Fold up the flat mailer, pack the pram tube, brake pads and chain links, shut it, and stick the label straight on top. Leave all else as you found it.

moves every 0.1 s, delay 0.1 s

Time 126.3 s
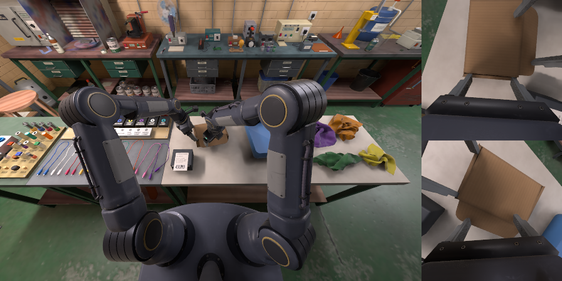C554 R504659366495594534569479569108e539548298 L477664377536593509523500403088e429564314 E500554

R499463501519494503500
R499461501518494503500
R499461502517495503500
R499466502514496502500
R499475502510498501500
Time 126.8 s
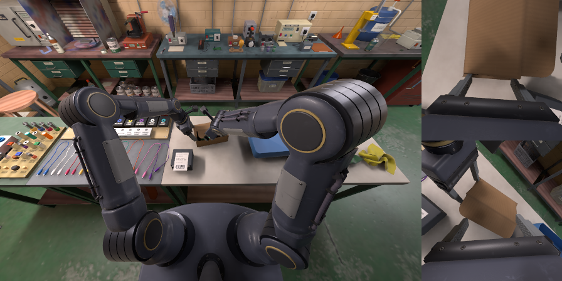C554 R504638366485577562564460566108e538540279 L477664377536593509523500403088e429564315 E500554

R500485502
hold
R501499501500500500500
hold
R500501500501500500500
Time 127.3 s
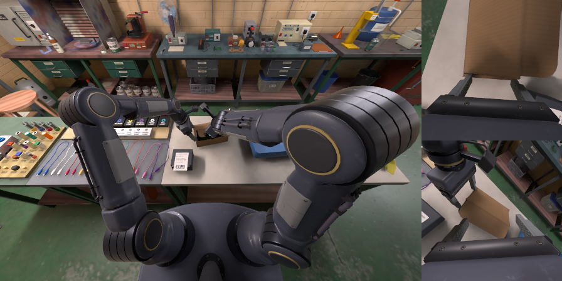C554 R504634367485574565564457564108e538539276 L477664377536593509523500403088e429564315 E500554

R501504497505500501500
R502508493509500502500
R501508490512500503500
R501506492514500503500
R501506499513500503500
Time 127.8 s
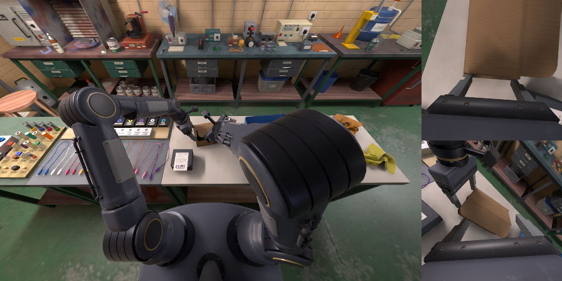C554 R504637364482565574565451558108e509547263 L477664377536593509523500403088e429564315 E500554

R501509506509500502500
R500509509505500501500
R499507508
R499509506
R500514504
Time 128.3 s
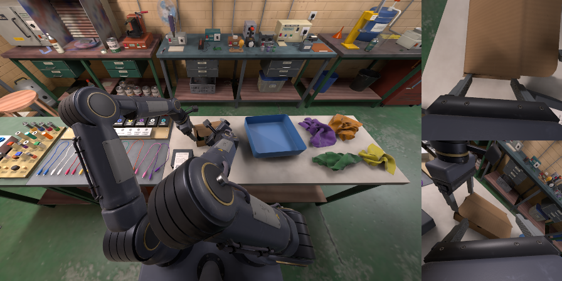C554 R504641366481556581566446552108e494558263 L477664377536593509523500403088e429564315 E500554

R500515504
R499513505
R499512506
R499511506
R499507505
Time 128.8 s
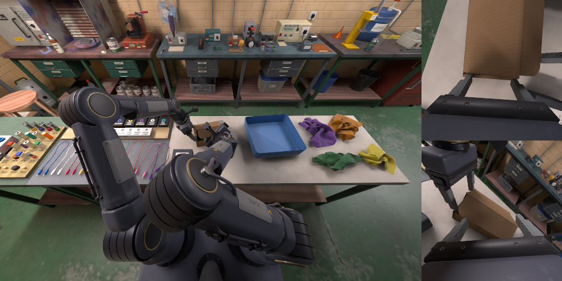C554 R503647368481556581566447553108e489564268 L477664377536593509523500403088e429564315 E500554

R500503503
hold
hold
R499505505497500499484
R498509509494500499500
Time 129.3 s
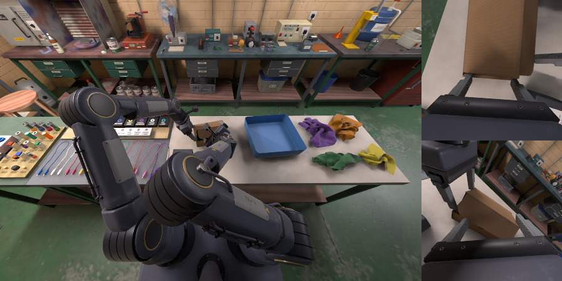C554 R503649369481556581566447553108e489564270 L477664377536593509523500403088e429564315 E500554

R498510510490501498500
R499508507487501497500
R499506505489500498500
R500506503492500499500
R500509502493501498500
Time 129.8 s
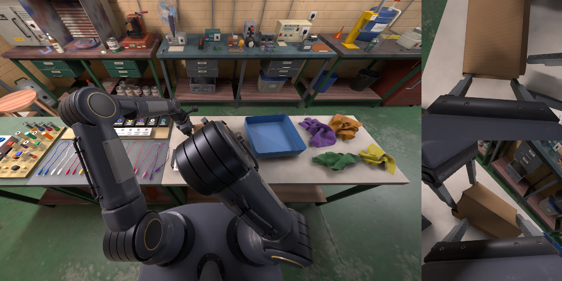C554 R502653372483571568564455563101e506553280 L477664377536593509523500403088e429564315 E500554

R501508504492501497500
R500508506491501497500
R500508508490501498500
R500508508490501498500
R500506508491500499500e554506535 L499520495
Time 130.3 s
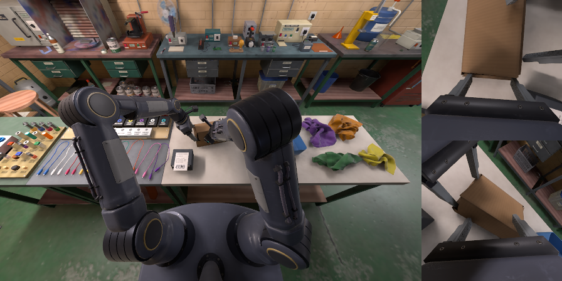C554 R502657373487581557562461568093e531549296 L477664377536593509524500403087e429564315 E500554

R500507505493500500500e535508525
R500508504496501500500e516508516
R500507503e500505507
Re495503502
hold
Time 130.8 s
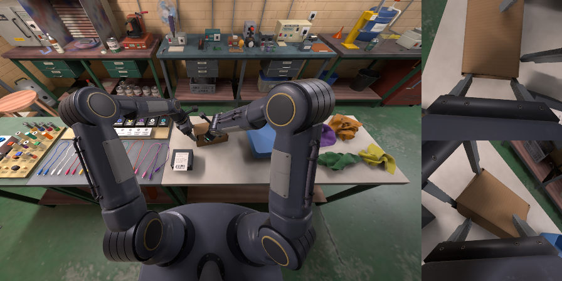C554 R502659373487586550561467572093e542551303 L477664377536593509524500403087e429564315 E500554

hold
R500493504
R501485504
R500487506498502499500
R500496508494501498500
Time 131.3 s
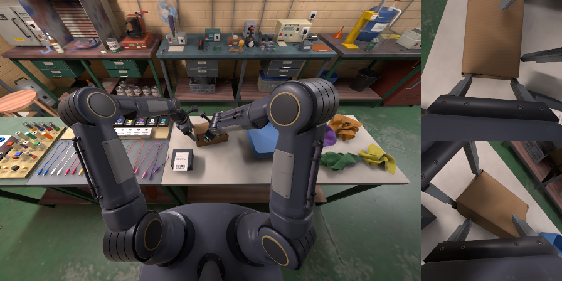C554 R502656374488586550561467572093e545550303 L477664377536593509524500403087e429564314 E500554

R499504509489501497500
R499506509487501497500
R499506506491501498500
R500507502
R501508498498501500500
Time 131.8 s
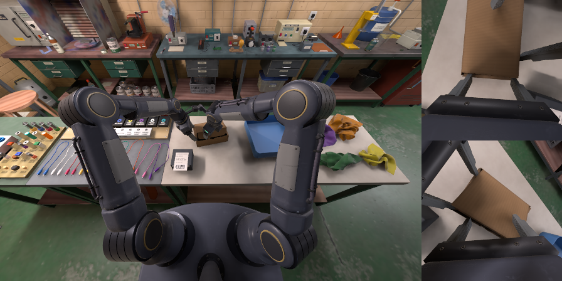C554 R501658376492593535560477577094e549556310 L477664377536593509524500403087e429564314 E500554

R501509497496501500500
R500506499496501500500
R500503500
hold
hold
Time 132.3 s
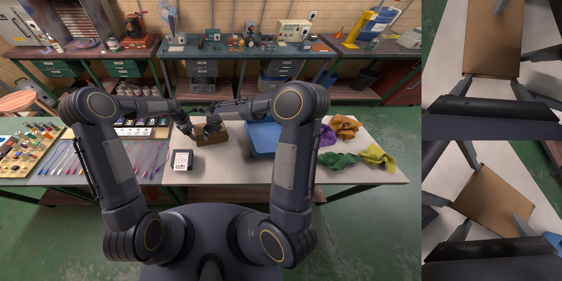C554 R502660375493595531559479578093e549558312 L477664377536593509524500403087e429564314 E500554

hold
R502503496507501503500
R503505490512501504500
R503506487505501502500
R502507490493501499500
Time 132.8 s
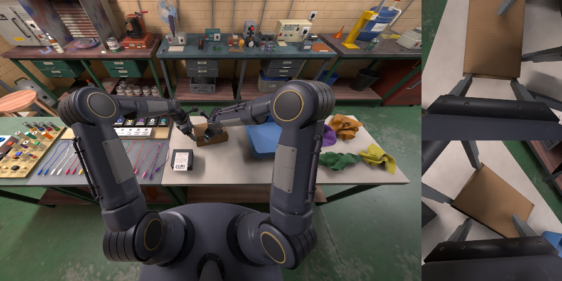C554 R502661372491592539560474575092e547554307 L477664377536593509524500403087e429564314 E500554

R502508496487501497500
R501510498485501497500
R500510499487500498500
R500509500491500499500
R500506500495500499500
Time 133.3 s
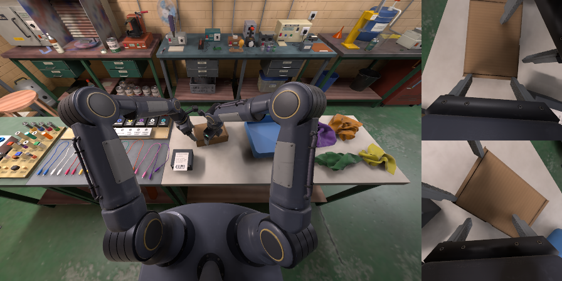C554 R503665371495598520560487579092e550561315 L477664377536593509524500403087e429564314 E500554

hold
hold
R502489501500499500460 L499507496
R505478503500497501460 L499494496498499503464
R515474510499488502460 L498479491496495499500
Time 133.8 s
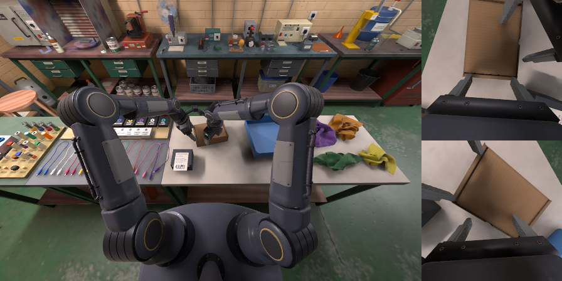C554 R504662371496598518559488580085e551560313 L477663375534594508524499403088e429563313 E500554

R527480516498479503460 L496466485493490494500
R535485521497473504460 L492467474488482489500
R537487522496472504464 L490473466484476485500
R537488522496471504500 L488477462482473482500
R536488522497471504500 L488478462481473481500
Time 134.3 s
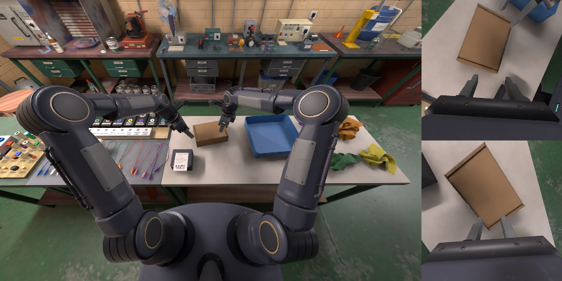C554 R520653381484598508520496598025e570566316 L473649362551586503551472419051e420555299 E500554

R536488522497472504500 L488479463481474481500e483488468
R535488521498474504500 L488480463481473482500e486487467
R529491516498479503500 L487482464482473482500e488488466
R520493510499484502500 L487486464482473482500
R510496505499491501500 L486490464482473483500
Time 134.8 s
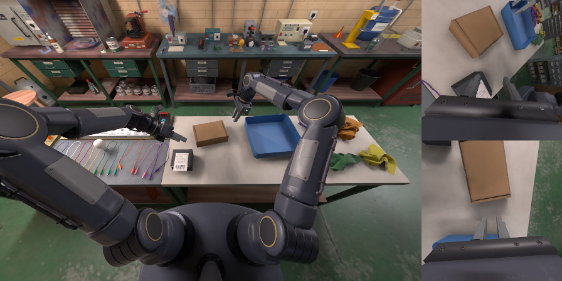C554 R535648390477597495479500598020e577576321 L466640344574567508565433464051e413549281 E500554

L486493466482473484500
R501500500 L485496466482472484500
L484499465482471484500
L484501465482472484500
L484502466482472485500
